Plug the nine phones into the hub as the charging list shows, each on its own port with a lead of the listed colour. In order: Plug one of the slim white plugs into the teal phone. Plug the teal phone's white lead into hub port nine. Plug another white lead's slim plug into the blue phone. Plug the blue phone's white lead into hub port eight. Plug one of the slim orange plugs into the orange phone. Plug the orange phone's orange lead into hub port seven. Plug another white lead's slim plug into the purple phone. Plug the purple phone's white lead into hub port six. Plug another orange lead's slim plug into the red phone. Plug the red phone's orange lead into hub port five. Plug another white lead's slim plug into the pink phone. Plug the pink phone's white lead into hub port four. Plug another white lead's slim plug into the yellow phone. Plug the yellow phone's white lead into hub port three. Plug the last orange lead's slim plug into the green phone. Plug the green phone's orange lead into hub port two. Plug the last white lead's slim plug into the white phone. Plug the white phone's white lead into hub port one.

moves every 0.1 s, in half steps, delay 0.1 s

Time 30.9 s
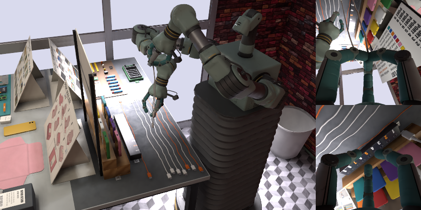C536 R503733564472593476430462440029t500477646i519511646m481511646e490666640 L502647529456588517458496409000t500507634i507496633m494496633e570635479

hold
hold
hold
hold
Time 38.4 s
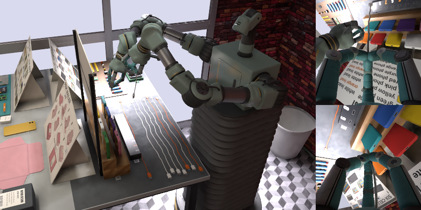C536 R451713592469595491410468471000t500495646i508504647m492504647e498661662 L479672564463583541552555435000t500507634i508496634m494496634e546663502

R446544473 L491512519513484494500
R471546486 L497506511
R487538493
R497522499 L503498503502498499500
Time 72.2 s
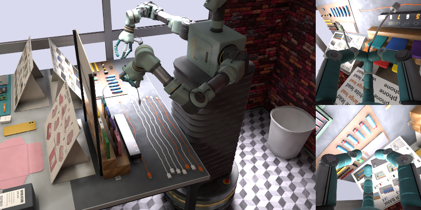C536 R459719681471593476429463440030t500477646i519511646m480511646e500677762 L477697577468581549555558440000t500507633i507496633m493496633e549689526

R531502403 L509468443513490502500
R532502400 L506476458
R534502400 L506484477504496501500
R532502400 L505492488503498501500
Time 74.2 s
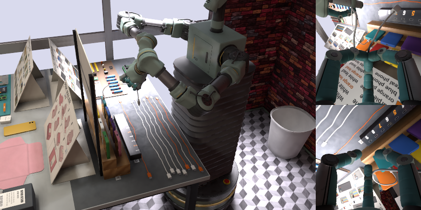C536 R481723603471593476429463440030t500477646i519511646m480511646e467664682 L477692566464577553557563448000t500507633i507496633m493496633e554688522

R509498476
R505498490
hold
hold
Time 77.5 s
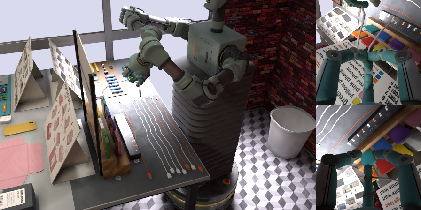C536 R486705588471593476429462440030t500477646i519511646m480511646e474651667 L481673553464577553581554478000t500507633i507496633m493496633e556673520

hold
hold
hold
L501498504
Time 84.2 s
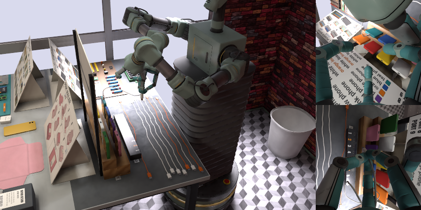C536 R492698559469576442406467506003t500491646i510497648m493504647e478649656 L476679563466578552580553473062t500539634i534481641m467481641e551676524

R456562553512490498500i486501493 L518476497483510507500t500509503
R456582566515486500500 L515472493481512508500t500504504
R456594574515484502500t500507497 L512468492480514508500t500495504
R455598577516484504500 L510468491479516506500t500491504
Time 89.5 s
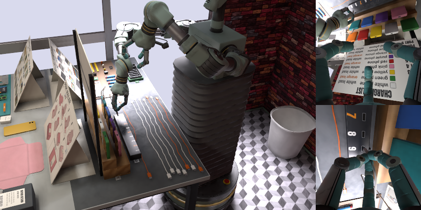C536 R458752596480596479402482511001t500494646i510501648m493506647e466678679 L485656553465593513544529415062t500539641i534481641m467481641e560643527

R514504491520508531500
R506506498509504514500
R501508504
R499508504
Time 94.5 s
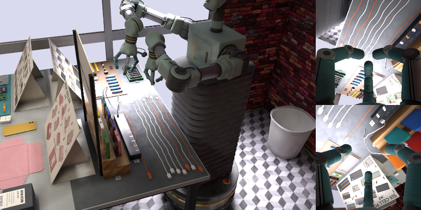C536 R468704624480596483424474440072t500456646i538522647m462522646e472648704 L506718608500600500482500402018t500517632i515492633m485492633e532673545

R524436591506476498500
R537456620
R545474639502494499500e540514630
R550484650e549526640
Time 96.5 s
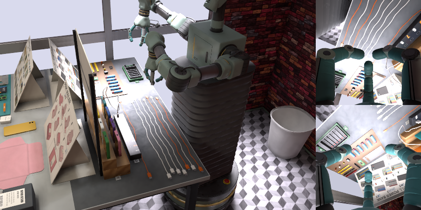C536 R485694680483597483431476432072t500456646i538522647m462522646e497659757 L506718608500600500482500402018t500517632i515492633m485492633e532673545

hold
L504498499
hold
hold
B500503500
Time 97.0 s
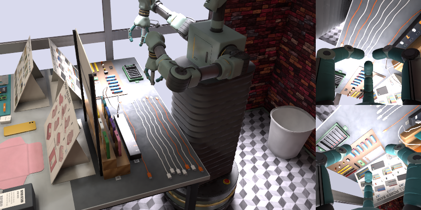C536 R485694680483597483431476432072t500456646i538522647m462522646e497659756 L506718608500600500482500402018t500517632i515492633m485492633e532673544

B502511500
B504523500
R507494489 B506535501
B507546501
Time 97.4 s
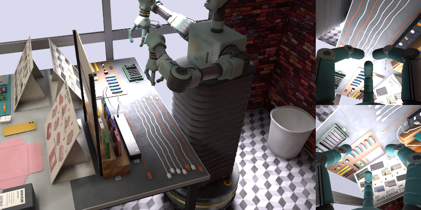C536 R486694675483597482431475432072t500456646i538522647m462522646e499658747 L508718603500600500481500402018t500517632i515492633m485492633e536673535

B508554501
B509560501
B510564501
B510565501
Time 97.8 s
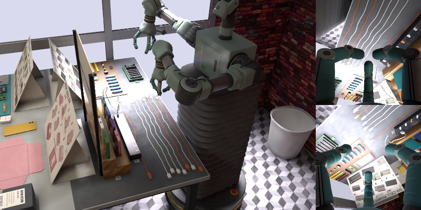C536 R495694650483597483431476432072t500456646i538522647m462522646e508658723 L517718578500600500482500402018t500517632i515492633m485492633e544673511

B509562501
B509558502
B508552502
B507544501
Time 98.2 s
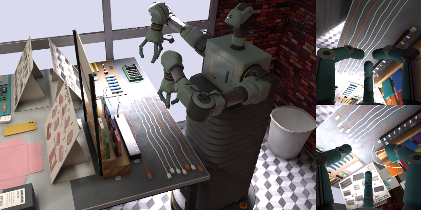C536 R504694625483597483431476431072t500456646i538522647m462522646e516659700 L526718553500600500482500402018t500517632i515492633m485492633e553673488

B505533500
B503521500
hold
hold
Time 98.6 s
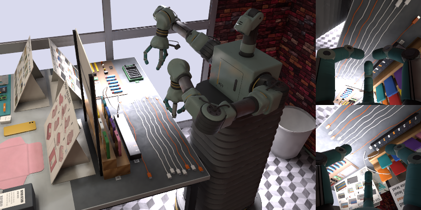C536 R508694612483597483431476431072t500456646i538522647m462522646e519659691 L530718541500600501482501402018t500517632i515492633m485492633e556673479

hold
hold
hold
hold
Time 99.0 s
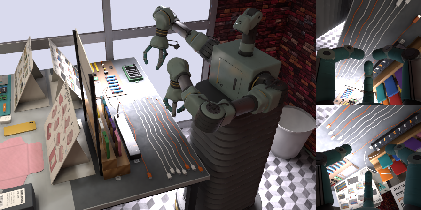C536 R507694615483597482431476432072t500456646i538522647m462522646e519659690 L530718543500600500482500402018t500517632i515492633m485492633e556673479

hold
hold
hold
L497504503
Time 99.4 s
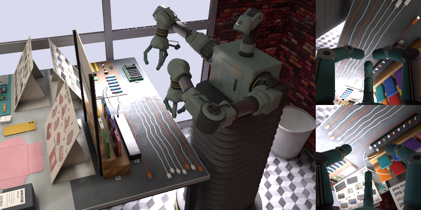C536 R508694613483597483431476431072t500456646i538522647m462522646e519659690 L530718542500600500482500402018t500517632i515492633m485492633e556673479

L490514503
L477530507
L465548515
L447570525
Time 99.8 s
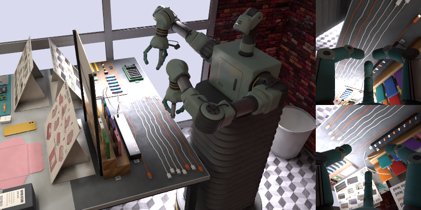C536 R508694614483597483431476431072t500456646i538522647m462522646e519658690 L528720543500600500482500402018t500517632i515492633m485492633e556674479

L431588534
L418602538
L412612540
L415616537
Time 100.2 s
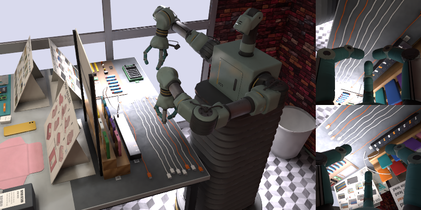C536 R508694614483597483431476431072t500456646i538522647m462522646e519659690 L516735548501600500483500402018t500517632i515492633m485492633e550684489

L424616532
L446606523
L467594514499502503500
L485570507
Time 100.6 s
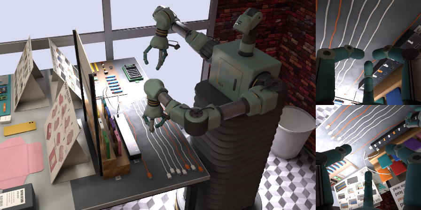C536 R508694614483597483431476431072t500456646i538522647m462522646e519658690 L505751553501600500483500402018t500517632i515492633m485492633e548693497

L496548501
L500526500
hold
hold
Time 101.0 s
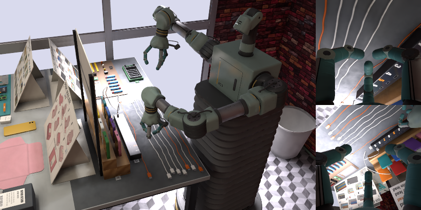C536 R508694614483597483431476431072t500456646i538522647m462522646e519658690 L503761554500600500482500402018t500517632i515492633m485492633e548699499

hold
L504498501
hold
L504498499
L504504499500498500500
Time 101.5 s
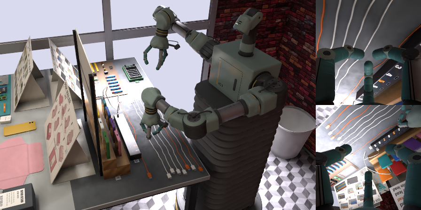C536 R508694614483597483431476431072t500456646i538522647m462522646e519658690 L503761554500600500482500402018t500517632i515492633m485492633e548699499

L501514497500496500500
L501530497500494500500
L499542498500492500500
L499550498500492500500
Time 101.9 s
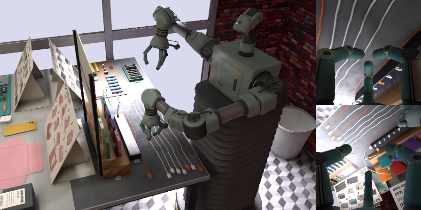C536 R508694614483597483431476431072t500456646i538522647m462522646e519658690 L503764554500600500484500401018t500517632i515492633m485492633e548702500

L501550497
L502540499
L504530499
L502518499
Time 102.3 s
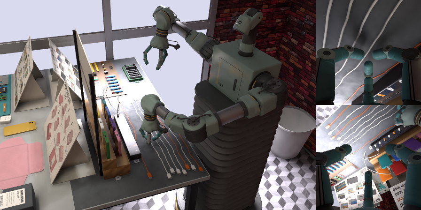C536 R508694614483597483431476431072t500456646i538522647m462522646e519658690 L503772553501600500487500401018t500517632i515492633m485492633e549706501

hold
hold
hold
Lt500495500i496502500m504502500
hold
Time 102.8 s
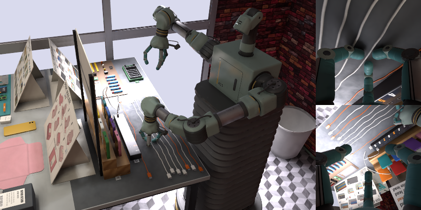C536 R508694614483597483431476431072t500456646i538522647m462522646e519658690 L502774553500600500487500401018t500517632i515492632m485492632e549707501

Li496502500m504502500
Lt500496500i496502500m504502500
Lt500496500i496502500m504502500
Lt500496500i496502500m504502500
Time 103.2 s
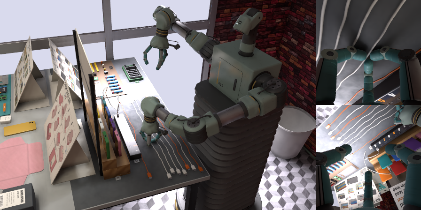C536 R508694614483597483431476431072t500456646i538522647m462522646e519658690 L502774553500600500487500401006t500511632i510494632m490495632e549707501

Lt500496501i496502501m504502501
Lt500496500i496502500m504502500
Lt500495500i496503500m504502500
Lt500500499i497502499m501501499
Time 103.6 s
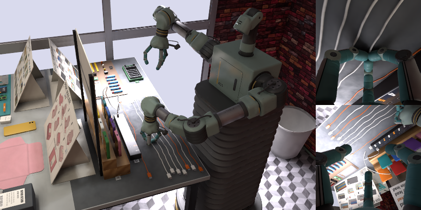C536 R508694614483597483431476431072t500456646i538522647m462522646e519658690 L502774553500600500487500401001t500508634i507495634m493496634e549707501

Lt500496497i495503496m505503496
Lt500492494i490506492m510506492
Lt500489493i487507490m513507490
hold
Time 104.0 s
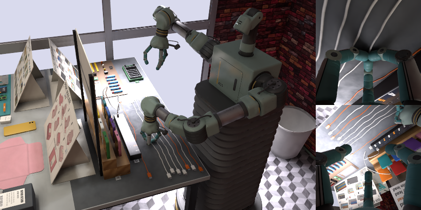C536 R508694614483597483431476431072t500456646i538522647m462522646e519658690 L502774553500600500487500401000t500508633i507496633m494496633e549707501

hold
hold
L504492501
Rt500504500i496498500m503498500 L506482498
Rt500512500i490494500m510494500 L509462489501502502500
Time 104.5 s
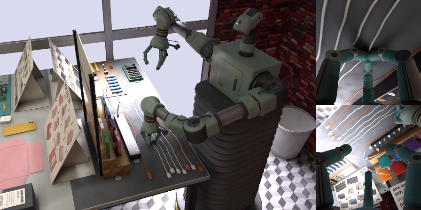C536 R508694614483597483431476431071t500457646i537522647m463522646e519658690 L503773553500600500487500401000t500507634i507496633m494496633e549707501

Ri490494500m510494500 L511440476502504506500
Rt500512500i490494500m510494500 L518416457503506510500e516464436
Rt500511500i490494500m510494500 L524396442504508511500e523450420
Rt500502499i497498499m503498499 L528380429504510513500
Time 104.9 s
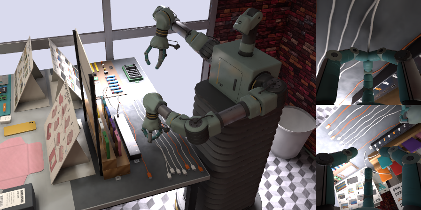C536 R508694614483597483431476431046t500470646i527516647m473516647e519658690 L504764550497600501485500401000t500507634i507496633m494496634e550703496

Rt500505498i492495497m508496497 L532368421505512515500
Rt500501500i499499500m501499500 L533364417505514517500
Rt500504500i496498499m504498499 L535360416505514517500
Rt500505499i494497498m506497498 L534360420505514517500
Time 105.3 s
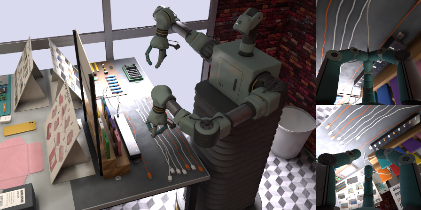C536 R508694614483597483431476431033t500475645i521512646m479512645e519658690 L508744537488599504478501402000t500507634i507496633m494496634e556692481

Rt500501501i499500501m501500501 L532360427505512515500
Rt500500501i500500501m500500501 L525362440505512515500
Rt500503499i497498499m503498499 L521366454503510516500
Rt500501500i500499500m500499500 L515368468503510516500
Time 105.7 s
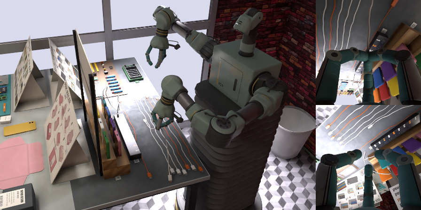C536 R508694614483597483431476431028t500478646i518511646m481511645e519659690 L512720525479597508471501404000t500507634i507496633m494496634e567677466

Rt500499501i502501501m499500501 L512372479503508516500
Ri503502502 L506382494504508513500
L502394508504506511500
L496406520503506510500
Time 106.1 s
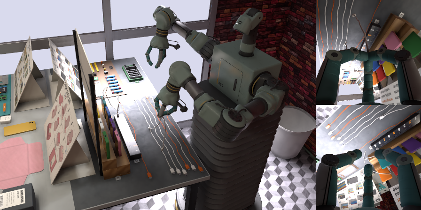C536 R508694614483597483431476431029t500477647i520511647m481511646e519659690 L513701523471595511467500406000t500507634i507496633m494496634e570666464

L493412531501504510500
L490416535501504510500
R503498497 L490414535501504510500
R503500491 L488412529501504510500
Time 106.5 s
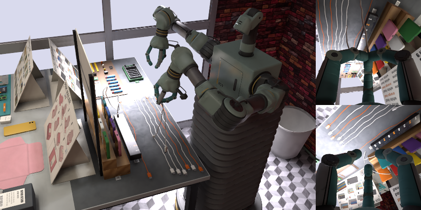C536 R508694614483597483431476431030t500477647i520512647m481511646e519659690 L511689528467594512465499406000t500507634i507496633m493496634e569659467

R502502480 L486406521501506510500
R500508465499500503500 L483400512501506510500
R496516445497502503500 L480396504501506510500
R490524421 L478394496501506510500
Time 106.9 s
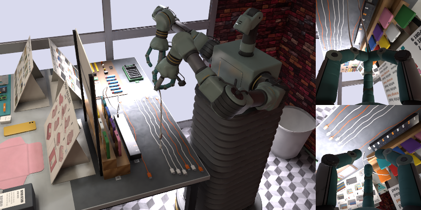C536 R507695609482597482431475432030t500477647i520512647m481511646e517657687 L508672531462592513461498408000t500507634i507496633m493496634e568648472

R488532401495504506500 L479394492503506510500
R486538381495504506500 L478400490501504510500
R485544369494504506500 L480408489501504510500
R486554366492504507500 L487428491
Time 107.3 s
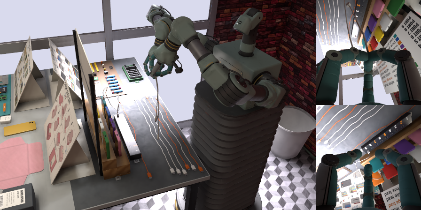C536 R505700595480596482431473433030t500477647i520512647m481511646e510653677 L504658531459590515459497409000t500507634i507496633m493496634e570640475

R489564369492504507500 L492448494502502506500
R494574387492504507500 L497468499501502504500
R498582406492504507500
R503588428494504506500
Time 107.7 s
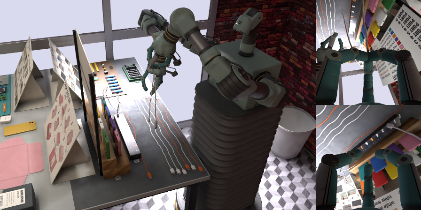C536 R502711575476595479430468436030t500477647i520512647m481511646e499652657 L502651530456589516458496409000t500507634i507496633m493496634e571635478

R506594446494504506500
R508590460494504506500
R510580472 L504498499
R511560482
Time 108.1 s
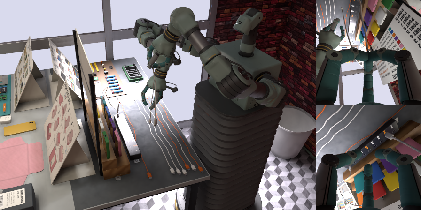C536 R503727566472593476430464439030t500477647i520512647m481511646e492662643 L502650530456588516458496409000t500507634i507496633m493496634e571634479

R509540489
R506522494
hold
hold
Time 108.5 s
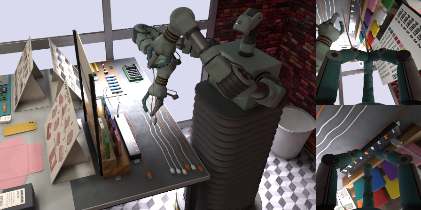C536 R503733564472593476430463439030t500477647i520512647m481511646e491666641 L502650530456588516458496409000t500507634i507496633m493496634e571635478

hold
hold
hold
hold
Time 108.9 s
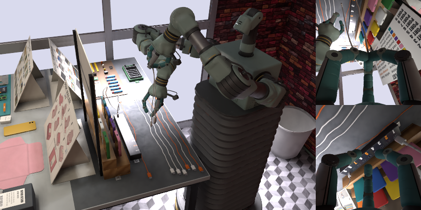C536 R503733564472593476430463439030t500477647i520512647m481511646e491666641 L502650530456588516458496409000t500507634i506496633m493496634e571635478

hold
hold
hold
hold
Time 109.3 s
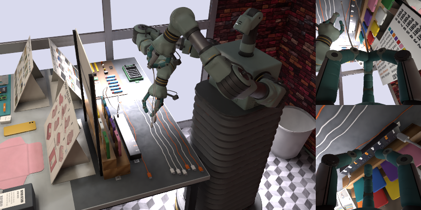C536 R503733564472593476430463439030t500477647i520512647m481511646e491666641 L502650530456588516458496409000t500507634i506496633m493496634e571635478

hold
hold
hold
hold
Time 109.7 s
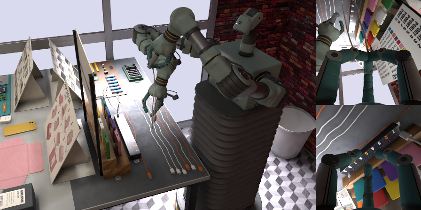C536 R503733564472593476430463439030t500477647i520512647m481511646e491666641 L502650530456588516458496409000t500507634i506496633m493496634e571635478

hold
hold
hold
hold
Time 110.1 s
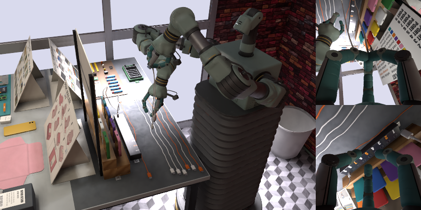C536 R503733564472593476430463439030t500477647i520512647m481511646e491666641 L502650530456588516458496409000t500507634i506496633m493496634e571635478

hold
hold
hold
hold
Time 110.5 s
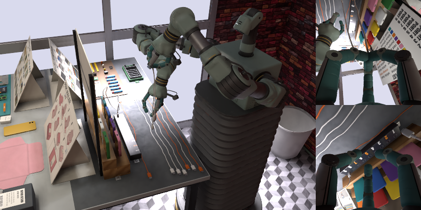C536 R503733564472593476430463439030t500477647i520512647m481511646e491666641 L502650530456588516458496409000t500507634i506496633m493496634e571635478

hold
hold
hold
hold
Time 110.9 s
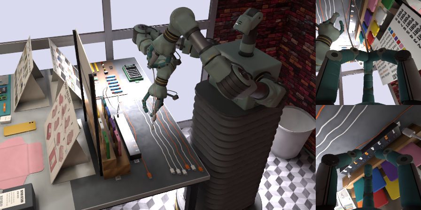C536 R503733564472593476430463439030t500477647i520512647m481511646e491666641 L502650530456588516458496409000t500507634i506496633m493496634e571635478

R506496494500502500500
R514496485500504500500
R526494469502508499500
R538492453501512497500
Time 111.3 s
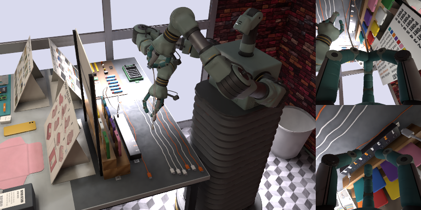C536 R504733563472593476429463440030t500477647i520512647m481511646e491666640 L502650530456588516458496409000t500507634i506496633m493496634e571635478

R550488430503518495500
R556486416503520495500
R539488415499518504500e510474376
R514494424493514513500
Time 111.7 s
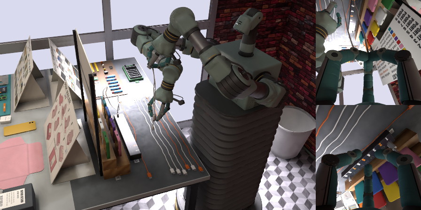C536 R512731551471594480422465447030t500477647i520512647m481511646e491659619 L502650529456588516458496409000t500507634i506496633m493496634e571635479

R486498441488508521500
R470502457486504523500
R468502472488500521500
R475500480490500516500
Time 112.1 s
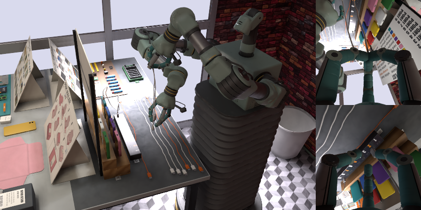C536 R509731543462589477425455452030t500477647i520512647m481511646e492659611 L502650529456588516458496409000t500507634i507496633m493496634e571635478

R486500490
hold
R499498498
hold
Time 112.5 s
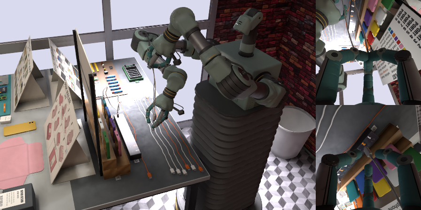C536 R506732541457586474427450454030t500477647i520512647m481511646e492661610 L502650529456588516458496409000t500507634i507496633m493496634e571635479

hold
R501498497
R501498496
R500500494
R500498494
R501498496
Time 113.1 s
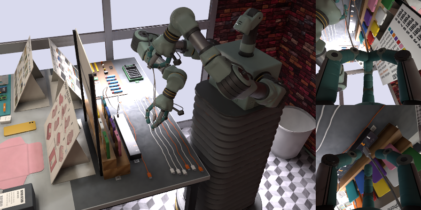C536 R506732540457586474427450454030t500477647i520512647m481511646e492661610 L502650529456588516458496409000t500507634i506496633m493496634e571635478

hold
hold
Rt500505500i496498500m503498500
Rt500506500i496497500m504498500
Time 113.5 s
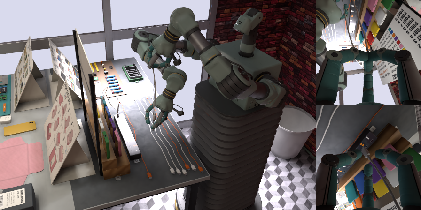C536 R505732539457586474427450454028t500478647i519511647m481511646e492661610 L502650529456588516458496409000t500507634i506496633m493496634e571635478

Rt500506500i495497500
Rt500506500i495497500m504498500
Rt500506500i495497500m504498500
Rt500506500i495497500
